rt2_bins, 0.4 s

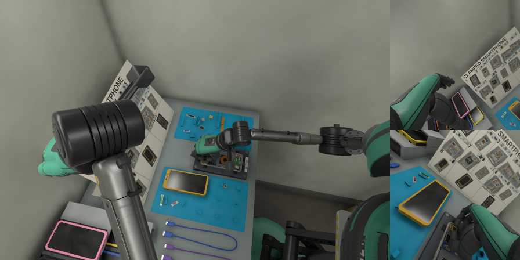R 474 -217 868, 0 0 -100, 99 15 0, 3, tips 18 33 106, 18 59 108, 7 44 65, -10 43 57, -22 41 52. L 603 40 1253, 0 0 -100, -100 0 0, 96, tips 15 12 123, 21 -106 124, 4 -106 125, -13 -107 122, -28 -104 102. Base. Camera 377 127 1617, 20 -51 -84, -94 -35 -1

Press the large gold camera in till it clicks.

0 128 122 138 128 128 130 240 128 127 128 128 129 128 128 127 132 128 126 131 129 126 130 128 128 128 128 128 128 0 128 128 128 128 128 128 128 128 128 128 128 128 128 128 128 128 128 128
